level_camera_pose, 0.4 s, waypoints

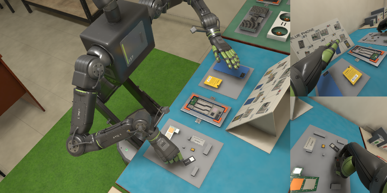R -60 989 469, 11 99 9, 65 0 -76, 8, tips 17 30 106, 18 63 108, 6 44 74, -10 40 66, -21 39 60. L 183 908 863, -11 87 -48, -48 37 79, 28, tips 60 -103 73, 26 -140 100, 4 -152 104, -17 -142 101, -41 -116 91. Base. Camera 1010, -14 77 62, 98 18 0
R485747367511599509565500424008t500500500i500500500m500500500r500500500l500500500 L546727466489587452452537579028t500500500i500500500m500500500r500500500l500500500 B500500500

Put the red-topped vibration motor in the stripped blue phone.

Rm500501499r500499500l500499500 L546727466489587452452538579000t476544513i491587526m502606484r506595490l514566495
